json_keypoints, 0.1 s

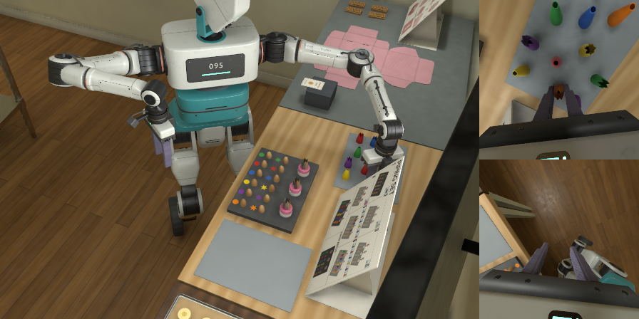R 381 -221 176, 0 0 -100, -94 -34 0, 57. L 507 498 16, 0 0 -100, -5 100 0, 25. Base. Camera 1446 -227 1223, -68 17 -71, 22 98 2
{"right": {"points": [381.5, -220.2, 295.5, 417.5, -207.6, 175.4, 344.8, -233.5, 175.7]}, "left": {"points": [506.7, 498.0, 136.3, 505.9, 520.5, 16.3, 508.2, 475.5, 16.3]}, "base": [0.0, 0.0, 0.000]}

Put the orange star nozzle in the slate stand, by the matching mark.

{"left": {"points": [506.7, 498.0, 141.3, 506.5, 508.0, 21.3, 507.5, 488.0, 21.3]}, "base": [-0.2, 0.0, 0.000]}
